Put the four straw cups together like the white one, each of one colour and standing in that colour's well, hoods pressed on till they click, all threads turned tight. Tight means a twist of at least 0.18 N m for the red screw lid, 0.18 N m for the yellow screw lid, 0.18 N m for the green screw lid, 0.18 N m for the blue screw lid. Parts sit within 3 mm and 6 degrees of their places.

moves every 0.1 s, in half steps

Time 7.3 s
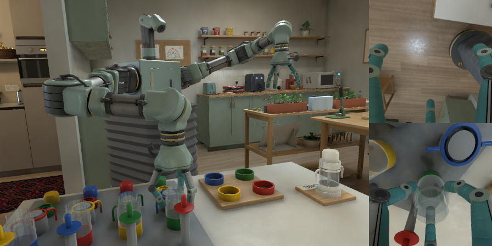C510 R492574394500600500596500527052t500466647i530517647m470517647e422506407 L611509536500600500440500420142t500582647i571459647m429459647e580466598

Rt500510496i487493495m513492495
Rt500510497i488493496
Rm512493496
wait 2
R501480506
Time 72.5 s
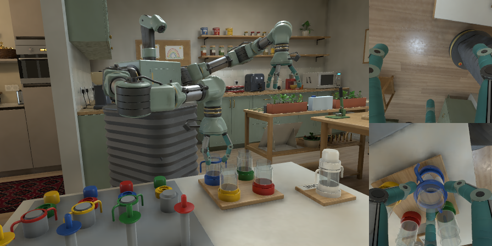C510 R523567455500600500559500581052t500466646i530517646m471517646e465510414 L611509536500600500440500420142t500582647i571459647m429459647e580467598

Rt500505499i494497499m506497499
Rt500499500i500499500m500501500
Rt500498500i502500500m499501500
Rt500497500i503501500m498502500
Rt500497500m498501500
Rt500498500i502501500
Ri502501500m498501500
Rt500499500i501501500m498501500
Ri501501500
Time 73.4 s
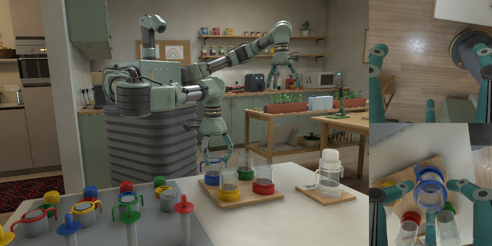C510 R523567455500600500559500581062t500461646i534519646m466520646e465510414 L611509536500600500440500420142t500582647i571459647m429459647e580467598

R497496499
R497486499
R497468499
R494450497
R487442494
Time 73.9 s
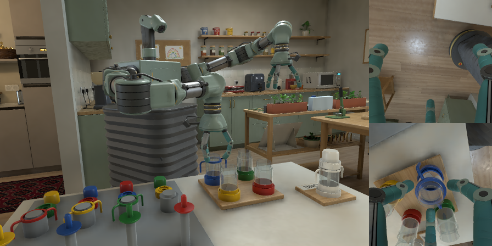C510 R522563455500600500559500581063t500461646i534519646m466520646e465507414 L611509536500600500440500420142t500582647i571459647m429459647e580467598

R466448478500494500500
R442460460500488500500
R416476440500482500500
R400488429500478500500
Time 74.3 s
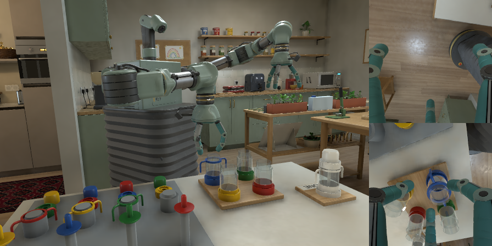C510 R514556449500600500554500584063t500461646i534519646m466520646e456502410 L611509537500600500440500420142t500582647i571459647m429459647e580467598

R392500422500478500500
R389506421500476500500
R390512423500478500500
R392514422500476500500
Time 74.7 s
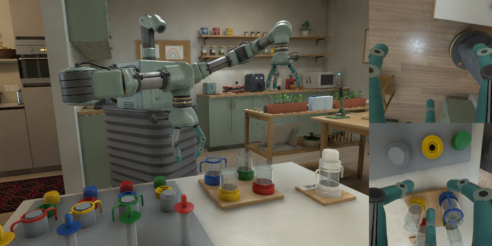C510 R498556436500600500543500590063t500461646i534519646m466520646e431500406 L611509536500600500440500420142t500582647i571459647m429459647e580467598

R393518424498478501500
R393520424498476501500
R394524425498478501500
R397528426501478502500
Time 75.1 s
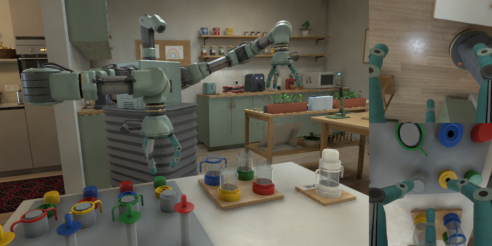C510 R476560421500600500528500596063t500461646i534519646m466520646e407499409 L611509536500600500440500420142t500582647i571459647m429459647e580467598

R405530433500480500500
R417528442500482500500
R434524455498486501500
R453520467498492501500
